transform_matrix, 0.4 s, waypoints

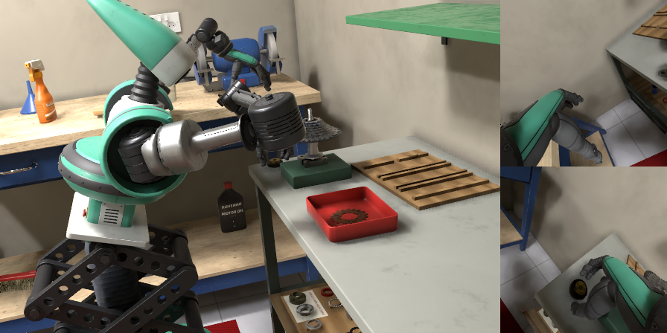R 441 26 845, 0 0 -100, 94 33 0, 54, tips 15 13 124, 24 82 125, 6 82 125, -10 40 66, -22 39 59. L 453 298 985, 0 -1 -100, -100 0 0, 96, tips 15 12 123, 21 -106 124, 4 -106 125, -13 -107 122, -28 -104 102. Base. Camera 109 -1364 1315, 18 93 -32, 97 -22 -12
right matrix: -0.334 0.943 0.000 0.441 0.943 0.334 0.000 0.026 0.000 0.000 -1.000 0.845; gripper: 0.054; thumb: 0.015 0.013 0.124; index: 0.024 0.082 0.125; middle: 0.006 0.082 0.125; ring: -0.010 0.040 0.066; little: -0.022 0.039 0.059
left matrix: 0.001 -1.000 0.001 0.453 -1.000 -0.001 -0.007 0.298 0.007 -0.001 -1.000 0.985; gripper: 0.096; thumb: 0.015 0.012 0.123; index: 0.021 -0.106 0.124; middle: 0.004 -0.106 0.125; ring: -0.013 -0.107 0.122; little: -0.028 -0.104 0.102
base: 0.000 0.000 0.000

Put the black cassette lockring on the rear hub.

right matrix: -0.334 0.942 0.000 0.441 0.942 0.334 0.000 0.026 0.000 0.000 -1.000 0.836; thumb: 0.015 0.012 0.124; index: 0.024 0.081 0.125; ring: -0.011 0.040 0.066
